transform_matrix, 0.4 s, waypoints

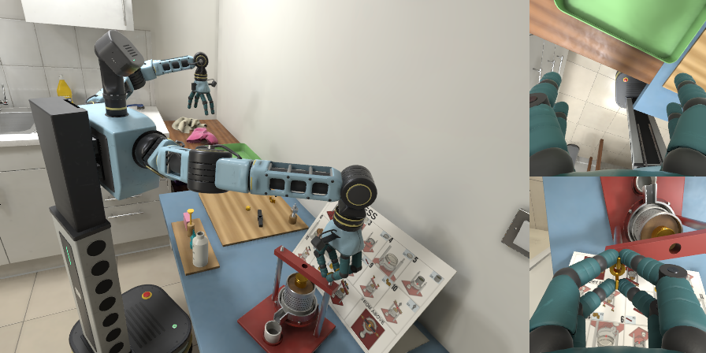R 158 -767 1032, 0 0 -100, 22 97 0, 0, tips 19 -6 131, 19 8 131, -19 6 130, -19 -9 130. L 536 198 1132, 0 0 -100, 0 -100 0, 112, tips 19 66 131, 19 -66 131, -19 -66 131, -19 66 131. Base. Camera -354 -947 1508, 70 56 -45, 66 -75 10
right matrix: -0.975 0.222 0.003 0.158 0.222 0.975 0.003 -0.767 -0.002 0.004 -1.000 1.032; gripper: 0.000; thumb: 0.019 -0.006 0.131; index: 0.019 0.008 0.131; middle: -0.019 0.006 0.130; ring: -0.019 -0.009 0.130
left matrix: 1.000 0.000 -0.002 0.536 0.000 -1.000 0.002 0.198 -0.002 -0.002 -1.000 1.132; gripper: 0.112; thumb: 0.019 0.066 0.131; index: 0.019 -0.066 0.131; middle: -0.019 -0.066 0.131; ring: -0.019 0.066 0.131
base: 0.000 0.000 0.000

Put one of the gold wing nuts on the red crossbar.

right matrix: -0.975 0.222 0.003 0.158 0.222 0.975 0.003 -0.766 -0.002 0.004 -1.000 1.022; thumb: 0.019 0.006 0.125; index: 0.019 -0.011 0.121; middle: -0.019 -0.012 0.121; ring: -0.019 0.007 0.122
left matrix: 1.000 0.000 -0.001 0.536 0.000 -1.000 0.001 0.199 -0.001 -0.001 -1.000 1.132
base: 0.000 0.000 0.001
